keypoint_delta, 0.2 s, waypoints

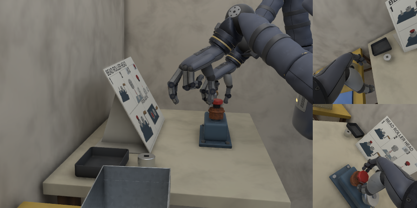R 217 268 1241, 0 100 0, -97 0 -24, 48, tips 15 16 125, 24 78 125, 6 78 126, -10 40 66, -21 39 60. L 96 189 901, 0 100 0, 99 0 13, 75, tips 15 -2 124, 24 -91 126, 6 -92 125, -10 -40 66, -22 -39 60. Camera 1215, 0 22 97, 100 -2 0

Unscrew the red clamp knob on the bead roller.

R499500500496501474502500524t500500500i500501500m500500500r500500500l500500500 L500500500504501501495501500t500500500i500500500m500501500r500500500l500500500
